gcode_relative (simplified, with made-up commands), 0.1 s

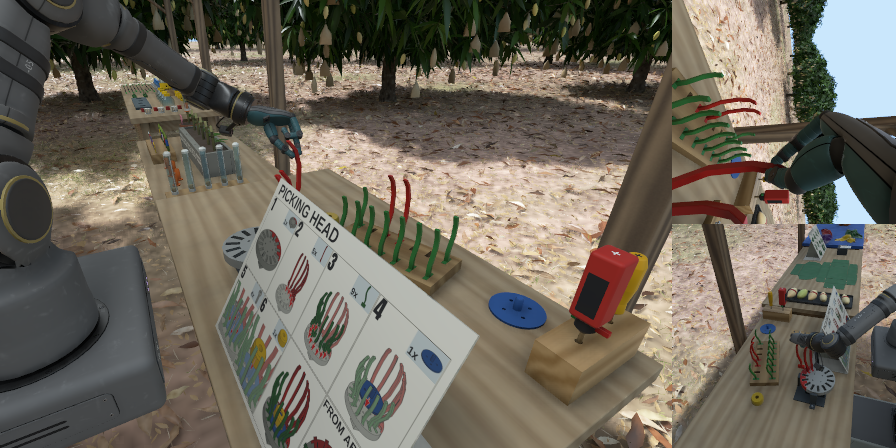R 494 239 271, 22 -62 -75, 95 -3 30, 0, tips 12 28 105, 14 44 106, 6 38 53. Base. Camera 209 -437 479, 43 78 -46, 87 -49 0

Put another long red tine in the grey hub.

G91 G1 X-1.9 Y0.3 Z-6.6 A0.0 B0.0 C0.0 S0.0
